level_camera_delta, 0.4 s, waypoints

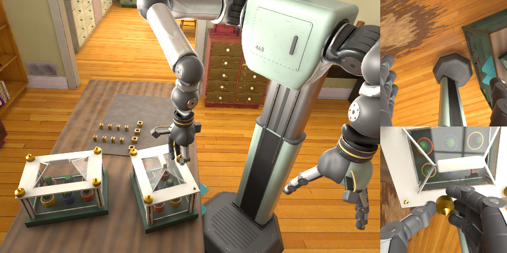R 9 626 638, -1 100 1, -34 -2 94, 20, tips 0 -18 145, 23 12 145, 0 20 147, -23 13 145. L 322 470 364, 1 100 0, -91 0 41, 126, tips 0 76 145, 23 -74 147, 0 -74 147, -23 -74 147. Base. Camera 847, 4 61 79, 100 -6 0

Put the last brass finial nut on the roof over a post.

R534504437500473500485t500507498i500499500m500491497r500499500 L500500500 B500500500
